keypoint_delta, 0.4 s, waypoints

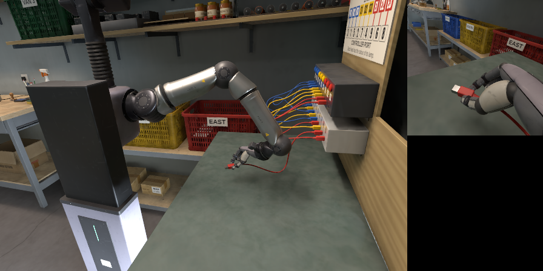R 79 454 771, -67 74 -5, -20 -12 97, 4, tips 14 28 104, 13 51 105, 6 38 53, -8 36 47. Base. Camera 521, -3 39 92, 100 7 0

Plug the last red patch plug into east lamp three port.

R541480476464463560483469551t501511497i502489496m500500500r500500500
